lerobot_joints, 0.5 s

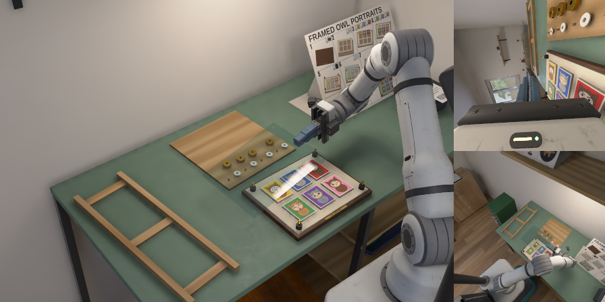R joints 28 43 102 57 99 -61, 520 -39 123, -8 98 -19, 1 -19 -98, 3. Torso joints 508. Base. Camera -319 810 1032, 63 -46 -63, -58 -81 0
{"j1.pos": 28.3, "j2.pos": 42.7, "j3.pos": 102.3, "j4.pos": 56.5, "j5.pos": 98.8, "j6.pos": -60.8, "grip.pos": 2, "t1.pos": 507.8, "forward.pos": 0.0, "left.pos": 0.0, "turn_left.pos": 0.0}

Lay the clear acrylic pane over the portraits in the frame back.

{"j1.pos": 41.9, "j2.pos": 41.7, "j3.pos": 105.8, "j4.pos": 46.1, "j5.pos": 103.5, "j6.pos": -66.6, "grip.pos": 0, "t1.pos": 507.9, "forward.pos": 0.1, "left.pos": 0.0, "turn_left.pos": 0.0}
